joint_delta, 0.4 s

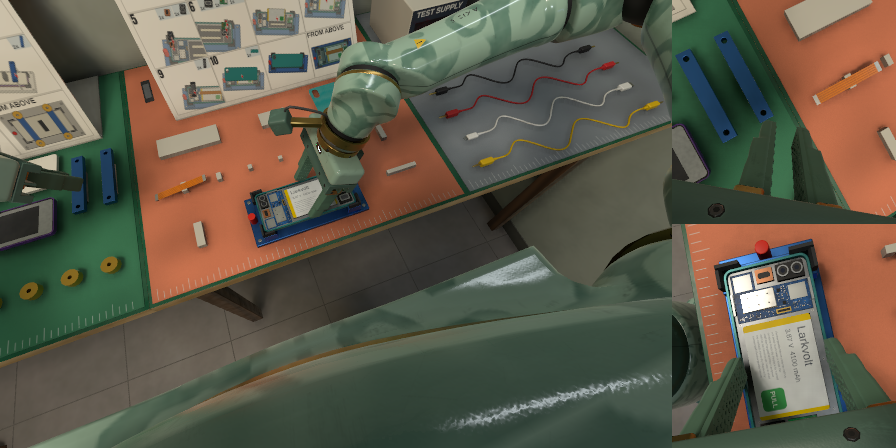R joints 100 40 -113 121 -113 53 -24, 405 -69 45, 1 43 -90, 100 0 1, 66. L joints 113 66 -114 117 -113 61 -5, 506 263 117, 33 -27 -91, -65 -76 -1, 15. Torso joints 271. Base. Camera 150 -21 481, 38 -15 -91, -36 -93 0

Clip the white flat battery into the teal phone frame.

R504501503501507504496496 B500500500
